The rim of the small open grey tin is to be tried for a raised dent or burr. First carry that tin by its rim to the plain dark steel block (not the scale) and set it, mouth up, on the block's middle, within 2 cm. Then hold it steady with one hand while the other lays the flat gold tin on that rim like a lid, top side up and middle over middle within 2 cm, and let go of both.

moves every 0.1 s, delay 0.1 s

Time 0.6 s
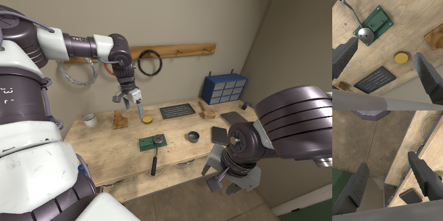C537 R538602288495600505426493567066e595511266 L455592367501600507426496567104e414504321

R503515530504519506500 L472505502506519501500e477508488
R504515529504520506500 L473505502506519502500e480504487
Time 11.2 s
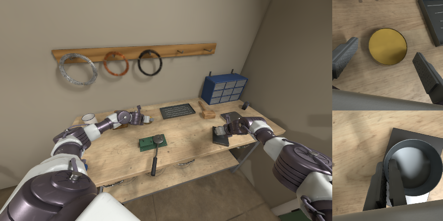C537 R586650383488581558598500520007e586573282 L459649417512568572599500484104e403592321

R500499497
L500499499
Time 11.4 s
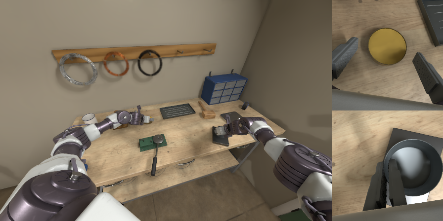C537 R586650383488581558598500520007e586573282 L459648417512568573599500484104e403592321

hold
R499499496
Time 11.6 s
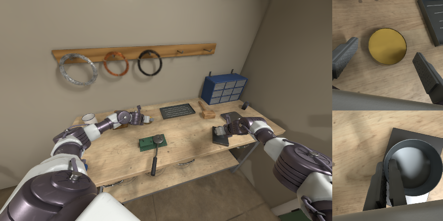C537 R586650383488581558598500520007e586573282 L459649417512568573599500484104e403592321

R498501496
R498502495
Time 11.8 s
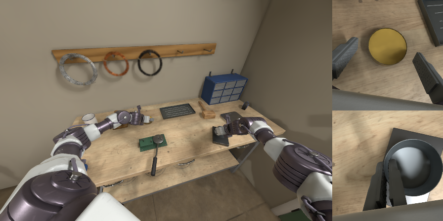C537 R586650383488581558598500520007e586573282 L459649417512568573599500484104e403592321

R498503496499500499500
R499503496
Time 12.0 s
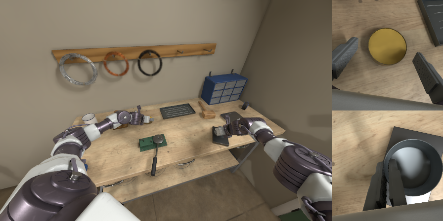C537 R585651383488581558598500520007e587573282 L459649417512568573599500484104e403592321

R499503497
R500504496
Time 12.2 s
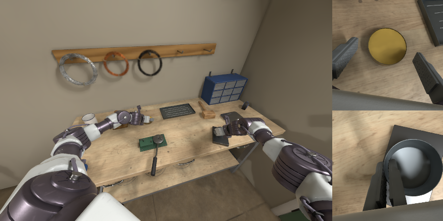C537 R585652383489581557598500520007e585573283 L459649417512568573599500484104e403592321

R500498497
hold
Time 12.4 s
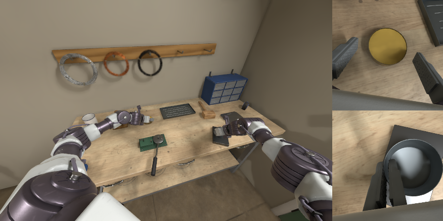C537 R585652383489581557598499520007e585574283 L459649418512568573599500484104e403592321

hold
hold
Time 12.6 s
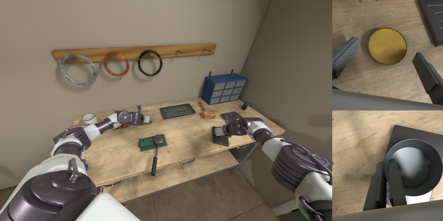C537 R585652383488581557598500520007e585573283 L459649417512568573599500484104e403592321

hold
hold
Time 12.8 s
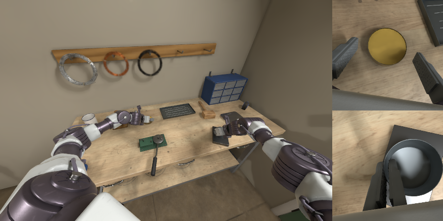C537 R585652383488581557598500520007e585573282 L459649417512568573599500484104e403592321

R500498496500500500540
R500498496500500500540
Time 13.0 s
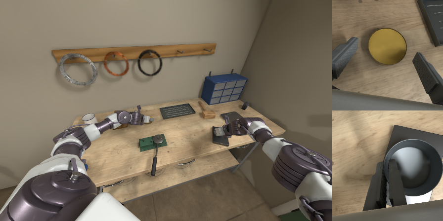C537 R585652383488581557598500520007e586573283 L459648417512568573599500484104e403592321

R500498496500500500540
R500495496501500501540
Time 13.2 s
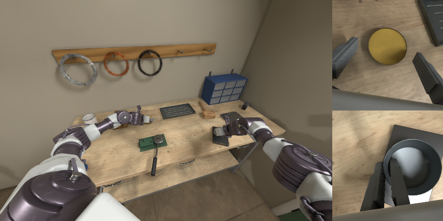C537 R585652383489581557598500520019e586573282 L459649417512568573599500484104e403592321

R500484497501500501540
R501472496501500500540
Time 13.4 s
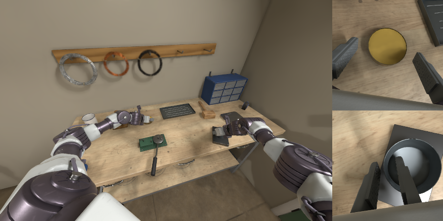C537 R585651382488581557598500520037e588572281 L459649417512568573599500484104e403592321

R502461494504501500540
R505457489509502501540
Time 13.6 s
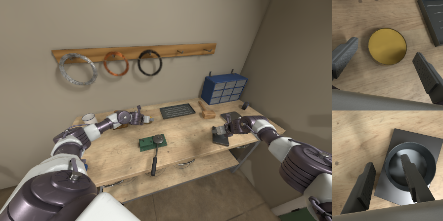C537 R585644382488580558598500520055e594569279 L459649417512568573599500484104e403592321

R509465485514502502540
R511478481517502503535
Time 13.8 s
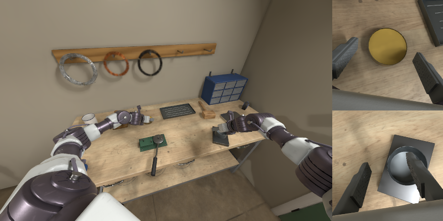C537 R587636380489576564598499518073e604568271 L459649417512568573599499484104e403592321

R511489480519503504500
R510492481519503504500
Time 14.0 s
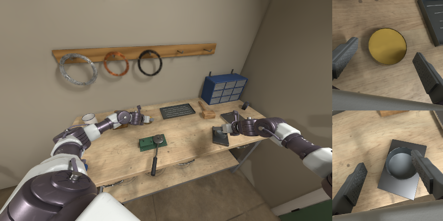C537 R589632377489568573599498516091e611572262 L459648418512568573599500484104e403592321

R510494481519503504500
R511495480520502504500
